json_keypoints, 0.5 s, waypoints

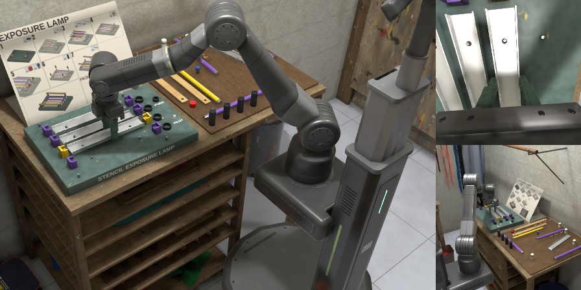R 460 463 61, -1 0 -100, -100 3 1, 37. Base. Camera -714 1057 1135, 57 -50 -65, -62 -78 5
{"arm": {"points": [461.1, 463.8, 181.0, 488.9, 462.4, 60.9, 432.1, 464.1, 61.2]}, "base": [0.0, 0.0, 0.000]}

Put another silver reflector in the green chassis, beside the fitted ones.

{"arm": {"points": [460.9, 463.6, 173.8, 483.7, 462.3, 53.7, 436.9, 463.7, 54.0]}, "base": [-0.1, 0.0, 0.000]}
